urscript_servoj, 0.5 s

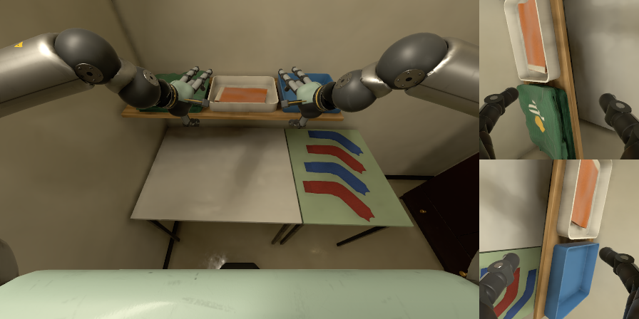R joints 103 57 -87 128 -65 -25 138, 601 -166 1336, 73 25 -64, 60 21 77, 89, tips 0 -54 145, 23 102 129, 0 52 147, -23 102 129. L joints 102 52 -85 125 -66 -25 137, 607 134 1335, 71 -27 -65, -60 24 -76, 90, tips 0 55 145, 23 -102 129, 0 -53 147, -23 -103 129. Torso joints 944. Base. Head 0 53. Camera 131 0 1662, 60 0 -80, 0 -100 0
servoj([1.7982, 0.9981, -1.5125, 2.2289, -1.1325, -0.4407, 2.4038]) # right
rq_move(76) # right
set_thumb([0.000, -0.054, 0.145]) # right
set_index([0.023, 0.102, 0.129]) # right
set_middle([0.000, 0.052, 0.147]) # right
set_ring([-0.023, 0.102, 0.129]) # right
servoj([1.7763, 0.9097, -1.4896, 2.1831, -1.1468, -0.4369, 2.3984]) # left
rq_move(73) # left
set_thumb([0.000, 0.055, 0.145]) # left
set_index([0.023, -0.102, 0.129]) # left
set_middle([0.000, -0.053, 0.147]) # left
set_ring([-0.023, -0.103, 0.129]) # left
set_torso([0.944])
set_base([0.000, 0.000, 0.0000])
set_head([-0.0005, 0.9181])

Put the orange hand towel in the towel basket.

servoj([1.7996, 0.9997, -1.5113, 2.2301, -1.1338, -0.4390, 2.4043]) # right
rq_move(74) # right
set_index([0.023, 0.102, 0.130]) # right
set_middle([0.000, 0.053, 0.147]) # right
servoj([1.7776, 0.9096, -1.4889, 2.1848, -1.1486, -0.4365, 2.4004]) # left
rq_move(72) # left
set_ring([-0.023, -0.102, 0.129]) # left
set_base([0.000, 0.000, -0.0001])
set_head([-0.0031, 0.9182])
